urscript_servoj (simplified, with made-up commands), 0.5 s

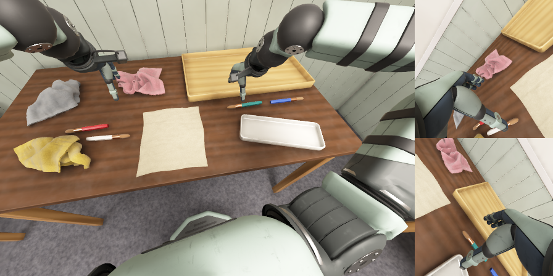R joints 152 47 47 116 61 -5 -26, 494 -246 176, 0 0 -100, 100 0 0, 81, tips 13 -10 103, 18 89 104, 3 90 105, -11 90 102. L joints 152 16 44 96 49 -21 -13, 549 119 234, 0 0 -100, -100 0 0, 81, tips 13 10 103, 18 -89 104, 3 -89 105, -11 -90 102. Torso joints 604. Base. Head -18 57. Camera 120 -22 523, 52 -16 -84, -30 -95 0
right: servoj([2.6616, 0.8145, 0.8120, 2.0284, 1.0627, -0.0889, -0.4494])
right: rq_move(0)
right: set_thumb([0.013, -0.010, 0.103])
right: set_index([0.018, 0.089, 0.104])
right: set_middle([0.003, 0.090, 0.105])
right: set_ring([-0.011, 0.090, 0.102])
left: servoj([2.6577, 0.2753, 0.7669, 1.6682, 0.8635, -0.3592, -0.2217])
left: rq_move(0)
left: set_thumb([0.013, 0.010, 0.103])
left: set_index([0.018, -0.089, 0.104])
left: set_middle([0.003, -0.089, 0.105])
left: set_ring([-0.011, -0.090, 0.102])
set_torso([0.604])
set_base([0.000, 0.000, 0.0000])
set_head([-0.3079, 0.9942])

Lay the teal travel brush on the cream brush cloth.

right: servoj([2.6453, 0.8267, 0.7947, 2.0122, 1.0503, -0.0735, -0.4710])
right: rq_move(39)
right: set_thumb([0.013, 0.000, 0.104])
right: set_index([0.018, 0.078, 0.105])
right: set_middle([0.003, 0.079, 0.105])
right: set_ring([-0.011, 0.079, 0.102])
left: servoj([2.6472, 0.3130, 0.7462, 1.7023, 0.8396, -0.3252, -0.2472])
left: rq_move(39)
left: set_thumb([0.013, 0.000, 0.104])
left: set_index([0.018, -0.078, 0.105])
left: set_middle([0.003, -0.079, 0.105])
left: set_ring([-0.011, -0.079, 0.102])
